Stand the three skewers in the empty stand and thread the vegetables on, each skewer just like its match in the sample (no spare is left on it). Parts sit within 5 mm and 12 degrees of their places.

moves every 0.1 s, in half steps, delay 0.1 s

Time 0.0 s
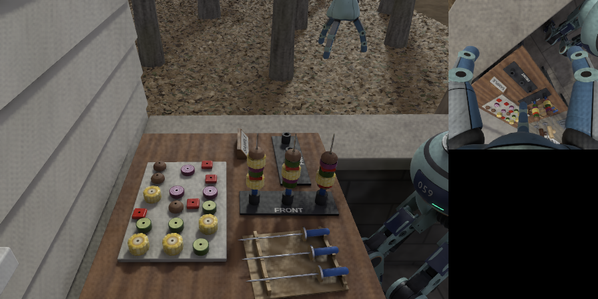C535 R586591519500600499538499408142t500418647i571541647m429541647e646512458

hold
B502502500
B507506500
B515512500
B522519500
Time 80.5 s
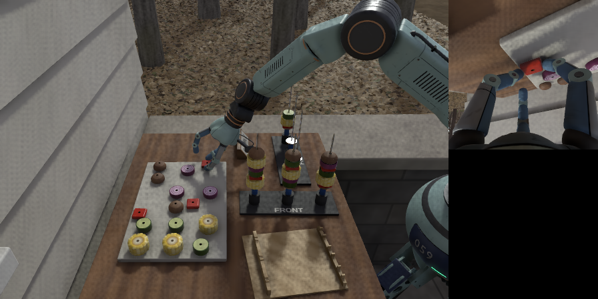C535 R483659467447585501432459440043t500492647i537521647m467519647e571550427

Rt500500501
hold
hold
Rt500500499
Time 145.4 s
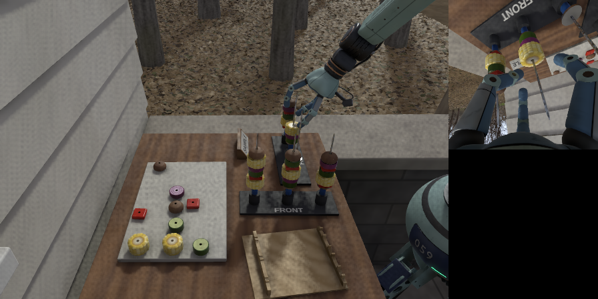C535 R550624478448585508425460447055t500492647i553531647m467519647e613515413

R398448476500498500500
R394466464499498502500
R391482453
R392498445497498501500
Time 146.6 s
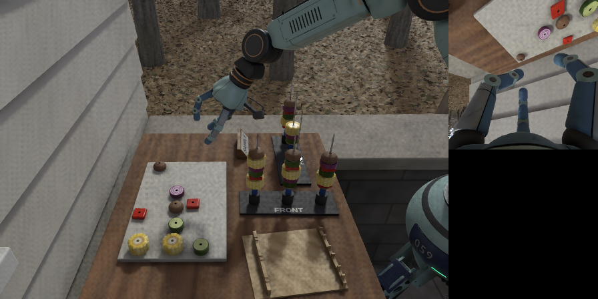C535 R484620446448585505427460444055t500492647i553531647m467519647e587528409

R408540433
R409544436499498502500
R409546436
R411552436499498502500
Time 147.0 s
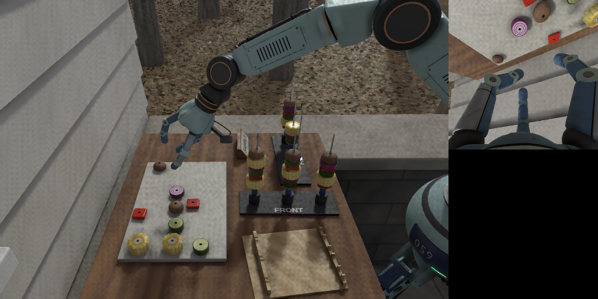C535 R464629431448585504428459443055t500492647i553531647m467519647e573540406

R416558440
R430564451500498500500
R444566464
R467558479
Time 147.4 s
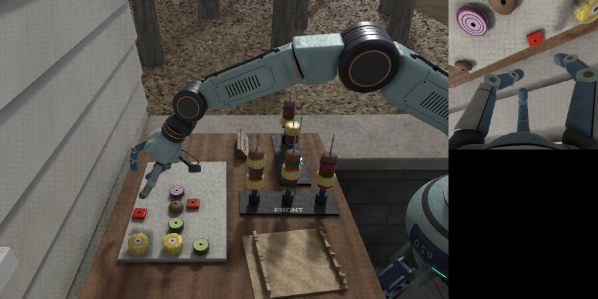C535 R446641418448586504429460443055t500492647i553531647m467519647e560559403

R486542491
R497522497
R500508500
hold
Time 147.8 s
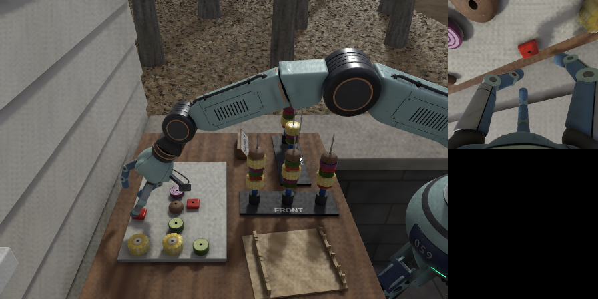C535 R441651415448585504429459442055t500492647i553531647m467519647e556568402

hold
hold
R500512500
R500526500497502501500
R500534500
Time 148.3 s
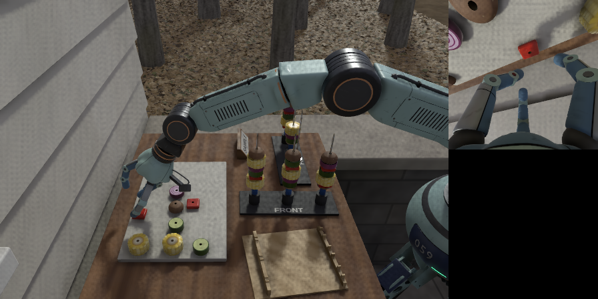C535 R441652415448585504429459443055t500492647i553531647m467519647e555569402

R500534500500502500500
R500530500
R500520500
hold
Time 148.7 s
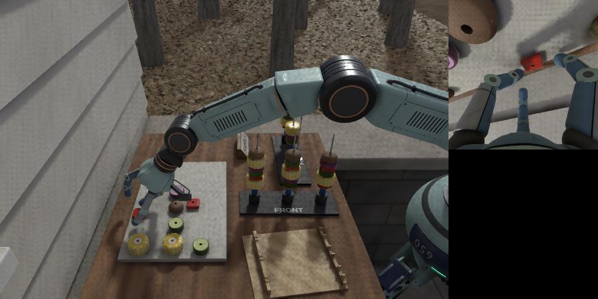C535 R441659415448585504429459444055t500492647i553531647m467519647e554573402

hold
R500500500
hold
Ri494496501
hold
Ri494496501
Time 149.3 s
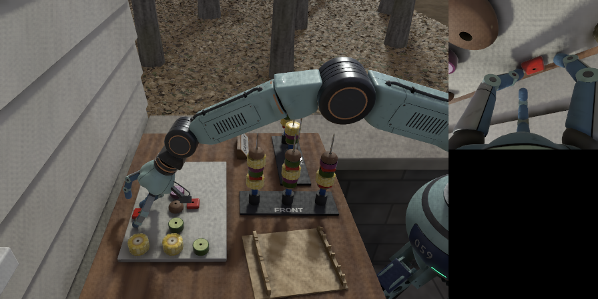C535 R441660415448585504429459444054t500492647i552530647m467519647e554573402

Ri494496500
Ri494496500
Ri494496500
Ri494496500
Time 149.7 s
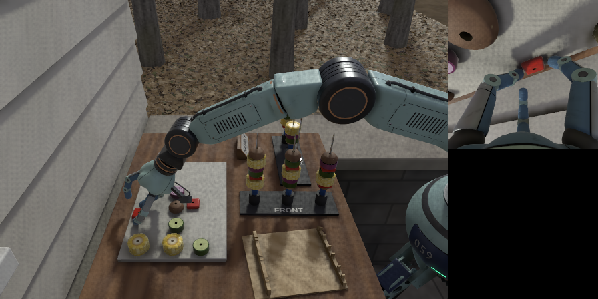C535 R441660415448585504429459444048t500492647i544525648m467519647e554573402

Ri494496500
Ri494497499
Ri494497499
Ri494497499
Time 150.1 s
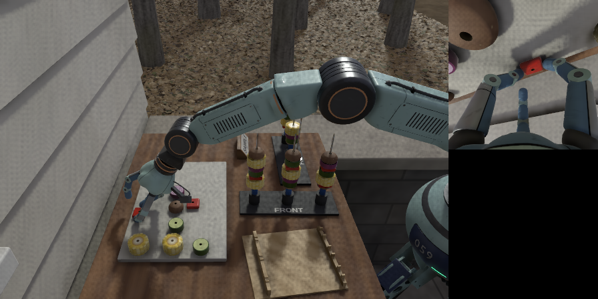C535 R441660415448585504429459444044t500492647i538522647m467519647e554573402

Ri494496499
Rt500500499
R500498500t500501499
R500478500
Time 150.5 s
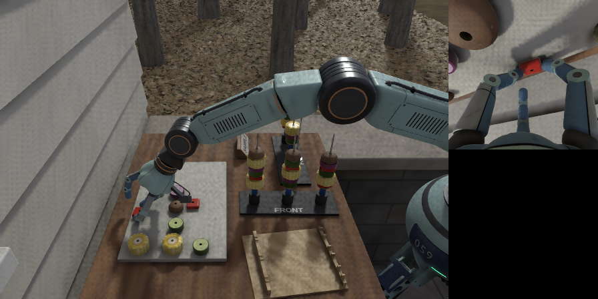C535 R441660415448585504429459444042t500491647i535521647m467519647e554573402

R501456503t500502499
R513446512
R527444527
R548442549
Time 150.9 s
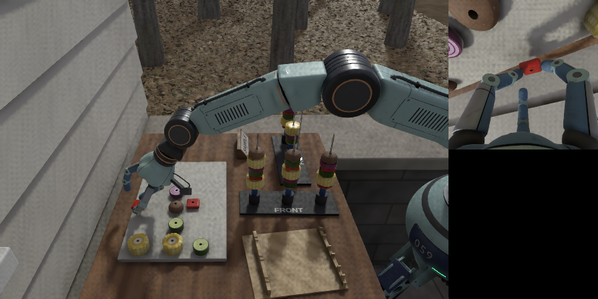C535 R443651417448585504429459444042t500491647i535521647m467519647e557564403

R567446567
R578450577
R584454579501498498500
R590454572
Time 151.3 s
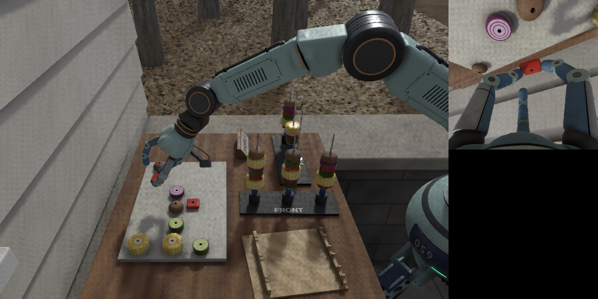C535 R458639432447585504429458444042t500491647i535521647m467519647e569546409

R593454565501498498500
R598452560503498499500
R600452557
R602452555501498498500
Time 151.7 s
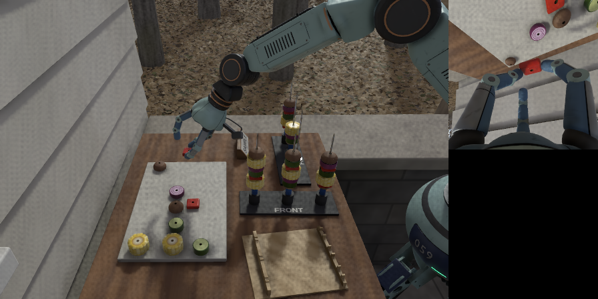C535 R478629446447585504430459442042t500491647i535521647m467519647e583532411

R603452553
R602452549501498498500
R605452548503496499500
R607452546
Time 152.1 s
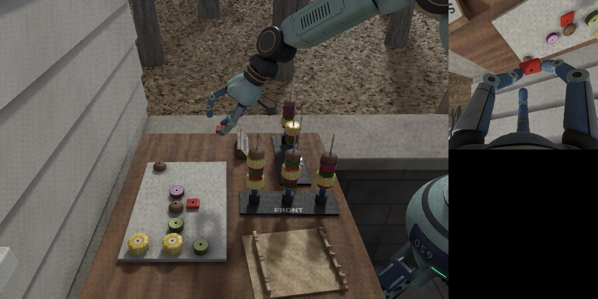C535 R501618457447585503431459441042t500491647i535521647m467519647e598521410

R605452546501498498500
R605452546501498498500
R605452546
R605454546501498498500
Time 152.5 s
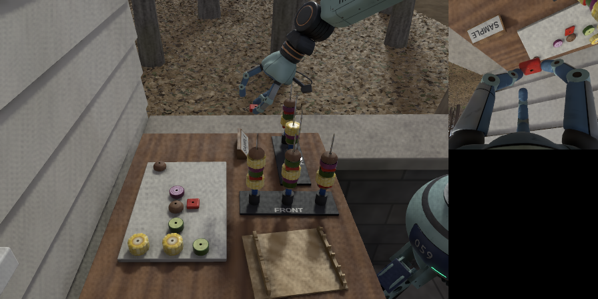C535 R524607467447585503432459439042t500491647i535521647m467519647e612514407

R601458544
R585468537
R566480529
R542494520
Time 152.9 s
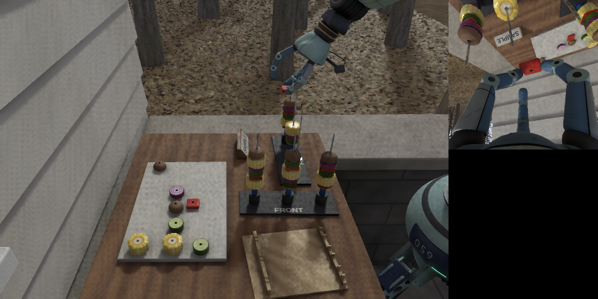C535 R542600475447584503432459439042t500491647i535521647m467519647e618512404

R522504511
R507506504
R501504503501500498500
hold
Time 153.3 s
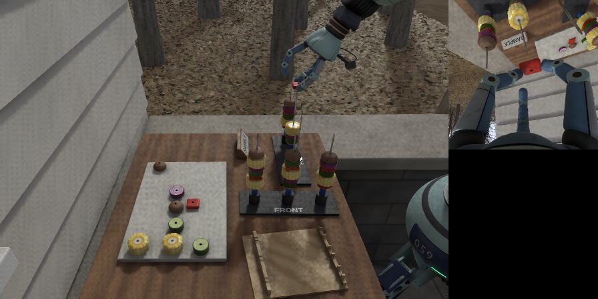C535 R548599477447585503432460439042t500491647i535521647m467519647e619512405

hold
R500508500
R500518500
R500524500
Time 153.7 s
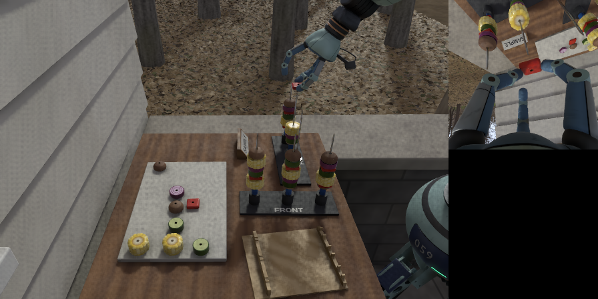C535 R548600477448585503432460439042t500491647i535521647m467519647e619512405

R500526500
R501520498
R500514500
R500508500
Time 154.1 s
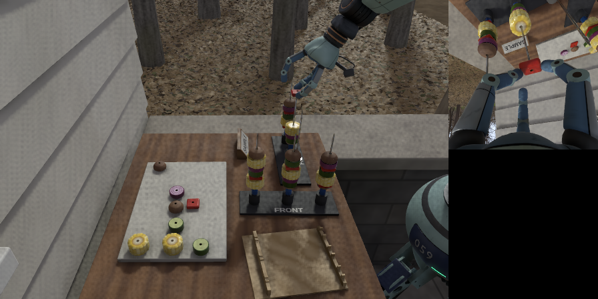C535 R548605477448585503432460439042t500491647i535521647m467519647e618512406

hold
hold
R500518500
R500540500
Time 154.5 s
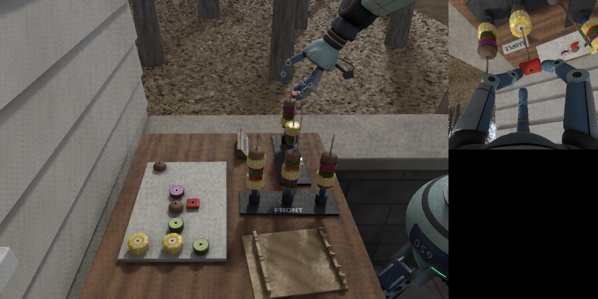C535 R548606477448585503432460439042t500491647i535521647m467519647e617512407

R499560502
R499572502
R502574501
R502566501
